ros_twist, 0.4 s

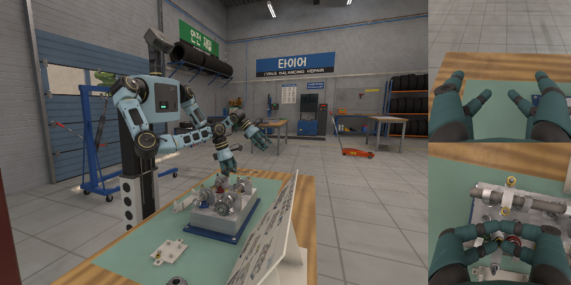R 494 -53 145, 33 7 -94, 19 -98 0, 0, tips 19 -6 107, 19 5 107, -19 9 109, -19 -10 109. L 592 204 246, 70 3 -71, 2 -100 -2, 112, tips 19 66 131, 19 -66 131, -19 -22 132, -19 23 131. Base. Camera 806 -949 463, -40 90 -17, 91 41 -1

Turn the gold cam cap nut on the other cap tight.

right_twist: {linear: {x: 0.001, y: -0.007, z: 0.000}, angular: {x: 0.01, y: -0.01, z: -0.34}}
right_gripper: {position: 0.000}
right_thumb: {thumb_x: 0.000, thumb_y: -0.012, thumb_z: 0.009}
right_index: {index_x: 0.000, index_y: 0.018, index_z: 0.012}
right_middle: {middle_x: 0.000, middle_y: 0.016, middle_z: 0.013}
right_ring: {ring_x: 0.000, ring_y: -0.016, ring_z: 0.013}
left_twist: {linear: {x: 0.000, y: 0.000, z: 0.000}, angular: {x: 0.00, y: 0.00, z: 0.00}}
left_gripper: {position: 0.112}
left_thumb: {thumb_x: 0.000, thumb_y: 0.000, thumb_z: 0.000}
left_index: {index_x: 0.000, index_y: 0.000, index_z: 0.000}
left_middle: {middle_x: 0.000, middle_y: 0.000, middle_z: 0.000}
left_ring: {ring_x: 0.000, ring_y: 0.000, ring_z: 0.000}
cmd_vel: {linear: {x: 0.000, y: 0.000}, angular: {z: 0.000}}
